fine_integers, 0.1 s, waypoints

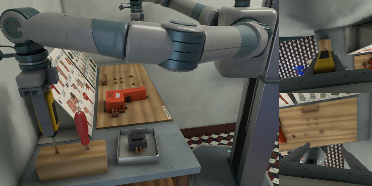R 556 -204 220, 0 0 -100, 0 -100 0, 128. L 677 610 165, 0 0 -100, 29 -96 0, 42. Base. Camera 367 1041 475, 13 -89 -43, -99 -13 -3
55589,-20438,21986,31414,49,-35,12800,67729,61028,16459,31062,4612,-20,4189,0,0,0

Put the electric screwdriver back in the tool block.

55575,-20510,21977,31421,47,-45,12800,67713,60993,13327,31070,4588,-40,3193,58,5,-2
